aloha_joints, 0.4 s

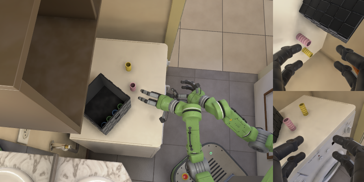R joints -23 -31 58 101 143 85 -88, 553 -49 944, 84 14 -52, 3 -97 -23, 55, tips 18 -36 147, 18 35 147, -18 36 147, -18 -36 146. L joints -25 -1 43 97 109 107 18, 616 110 1002, 82 27 -50, 30 55 78, 65, tips 18 41 146, 18 -40 147, -18 -41 147, -18 41 147. Torso joints 604. Camera 360 377 2234, 24 -19 -95, -64 -77 -1
[-0.440, -0.017, 0.751, 1.698, 1.910, 1.869, 0.313, 0.52, 0.018, 0.041, 0.146, 0.018, -0.040, 0.147, -0.018, -0.041, 0.147, -0.018, 0.041, 0.147, -0.407, -0.536, 1.014, 1.770, 2.501, 1.476, -1.532, 0.44, 0.018, -0.036, 0.147, 0.018, 0.035, 0.147, -0.018, 0.036, 0.147, -0.018, -0.036, 0.146, 0.604]

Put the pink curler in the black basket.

[-0.438, 0.017, 0.844, 1.509, 1.940, 1.880, -0.349, 0.52, 0.018, 0.041, 0.146, 0.018, -0.041, 0.146, -0.018, -0.041, 0.147, -0.018, 0.041, 0.147, -0.407, -0.517, 1.158, 1.653, 2.384, 1.713, -1.834, 0.44, 0.018, -0.036, 0.147, 0.018, 0.036, 0.147, -0.018, 0.036, 0.147, -0.018, -0.035, 0.147, 0.604]
